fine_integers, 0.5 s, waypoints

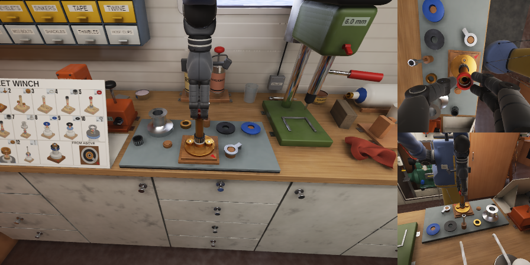R 621 77 197, -2 0 -100, -99 -10 2, 29, tips 0 -26 176, 15 25 178, -15 25 178. Camera 139 10 499, 77 11 -63, 14 -99 0
62125,7706,19720,23225,-20920,-172,2906,0,-2634,17581,1517,2512,17758,-1517,2533,17797

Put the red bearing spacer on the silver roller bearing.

62121,7717,19120,23233,-20914,-183,1458,0,-1376,17160,1517,1455,17463,-1517,1462,17503
